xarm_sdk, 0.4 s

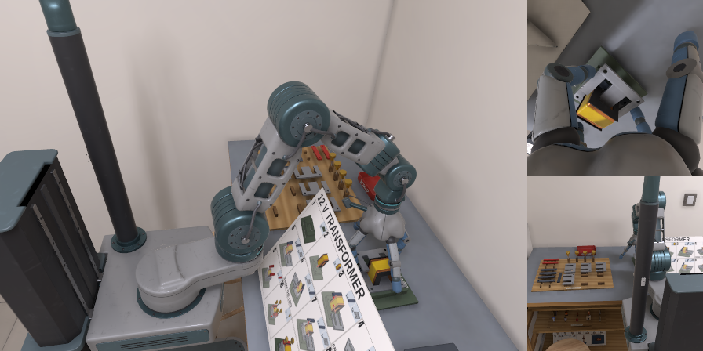R 577 36 57, 0 -9 -100, 100 4 0, 92, tips 0 -56 158, 115 0 146, 0 56 158, -109 0 149. Base. Camera 183 -508 764, 13 79 -60, 99 -15 2
arm.set_servo_cartesian([577.0, 36.0, 57.4, 179.9, 5.3, 92.3])
arm.set_gripper_position(489)
arm.move_thumb(0.0, -55.5, 157.8)
arm.move_index(114.6, 0.0, 145.9)
arm.move_middle(0.0, 55.7, 157.5)
arm.move_ring(-109.5, 0.0, 149.3)
base.move(0.0, 0.0, 0.0)

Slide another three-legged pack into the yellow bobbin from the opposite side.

arm.set_servo_cartesian([577.2, 26.8, 53.1, 179.9, 5.3, 92.3])
arm.set_gripper_position(408)
arm.move_thumb(0.0, -51.6, 157.6)
arm.move_index(110.7, 0.0, 148.4)
arm.move_middle(0.0, 49.3, 156.7)
arm.move_ring(-109.4, 0.0, 149.4)
